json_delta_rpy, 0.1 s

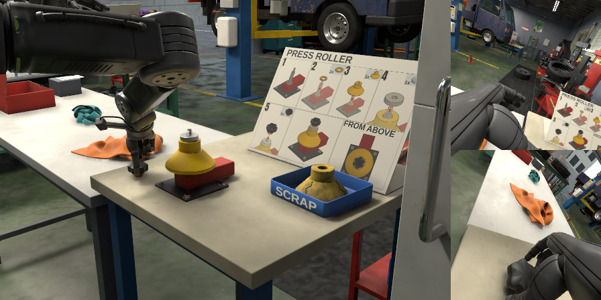R 482 113 27, 0 0 -100, 47 88 0, 37, tips 13 5 104, 13 73 105, 5 36 62, -8 34 56, -18 32 50. L 479 271 373, 49 -73 -47, -84 -55 -2, 81, tips 13 10 103, 18 -89 104, 3 -89 105, -11 -90 102, -24 -88 86. Base. Camera 2 -864 427, 57 75 -32, 79 -61 -1

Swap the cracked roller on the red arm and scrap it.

{"right": {"grip": 0.26, "thumb": {"thumb_x": 0.0, "thumb_y": 3.5, "thumb_z": 0.0}, "index": {"index_x": 0.0, "index_y": -3.6, "index_z": 0.0}}}
